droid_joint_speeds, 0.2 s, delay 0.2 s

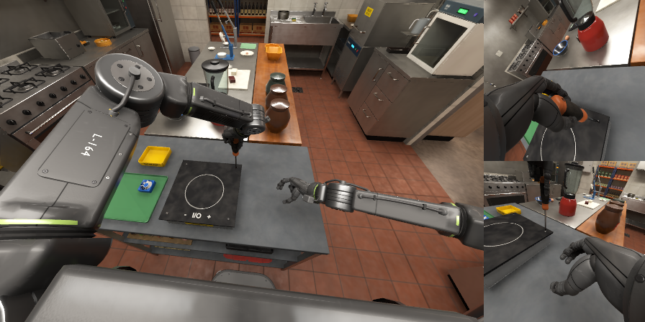R joints 67 63 -104 122 28 -24 87, 418 -117 173, -13 51 -85, 97 25 1, 44, tips 12 11 104, 20 67 105, 5 68 105, -8 34 55, -18 33 50. L joints 104 7 -127 81 79 -79 128, 581 79 252, -1 0 -100, -61 -79 1, 26, tips 13 -18 104, 20 -56 105, 6 -57 105, -9 -36 47, -18 -35 43. Torso joints 917. Base. Head 6 51. Camera 128 6 721, 62 6 -78, 10 -99 0

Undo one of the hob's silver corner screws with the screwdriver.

[-0.01, 0.00, 0.01, 0.01, -0.01, -0.01, 0.01, 0.45, 0.000, 0.000, 0.000, 0.000, 0.000, 0.000, 0.000, 0.000, 0.000, 0.000, 0.000, 0.000, 0.000, 0.000, 0.000, 0.09, -0.10, -0.21, -0.05, 0.27, 0.13, -0.03, 0.86, 0.000, 0.000, 0.000, 0.000, 0.000, 0.000, 0.000, 0.000, 0.000, 0.000, 0.000, 0.000, 0.000, 0.000, 0.000, 0.001, 0.000, 0.000, 0.00, 0.00, 0.00]
